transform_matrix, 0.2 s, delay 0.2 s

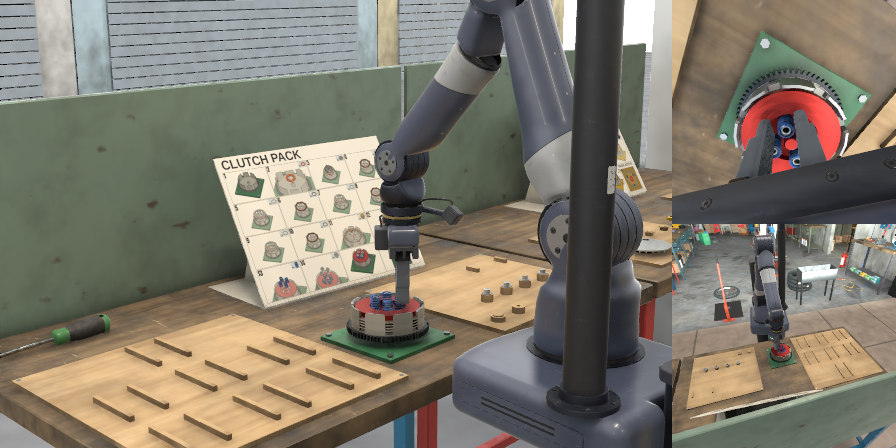R 394 54 941, 0 0 -100, -79 61 0, 23. Base. Camera -756 1048 1422, 78 -58 -23, -60 -80 -2
matrix: -0.612 -0.791 -0.003 0.394 -0.791 0.612 -0.001 0.054 0.003 0.001 -1.000 0.941; gripper: 0.023
base: 0.000 0.000 0.000

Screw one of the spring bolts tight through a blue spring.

matrix: -0.577 -0.817 0.004 0.395 -0.817 0.577 0.003 0.048 -0.005 -0.002 -1.000 0.955; gripper: 0.019
